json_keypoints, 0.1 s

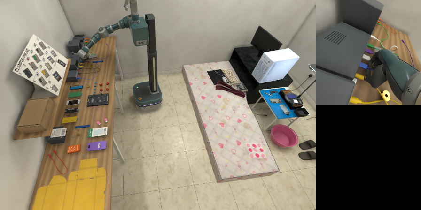R 694 -118 25, 26 -4 -96, -19 -98 -1, 1, tips 17 35 106, 18 59 107, 6 43 74, -10 40 66, -21 40 58. Base. Camera 262 1647 1305, -15 -58 -80, -97 26 -1
{"arm": {"points": [662.7, -112.9, 140.7, 696.3, -107.7, 25.1, 692.3, -128.4, 24.9], "thumb": [16.6, 35.1, 105.6], "index": [18.2, 59.2, 107.5], "middle": [5.9, 43.1, 73.7], "ring": [-9.7, 40.1, 66.3], "little": [-21.4, 39.8, 58.2]}, "base": [0.0, 0.0, 0.000]}

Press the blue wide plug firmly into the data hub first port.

{"arm": {"points": [662.6, -112.3, 142.8, 697.3, -100.6, 27.1, 690.3, -136.0, 27.1], "thumb": [19.6, 22.1, 106.6], "index": [17.2, 70.2, 107.5], "middle": [5.7, 43.1, 73.8], "ring": [-9.8, 40.0, 65.7], "little": [-21.4, 39.8, 59.5]}, "base": [-0.3, 0.0, 0.000]}
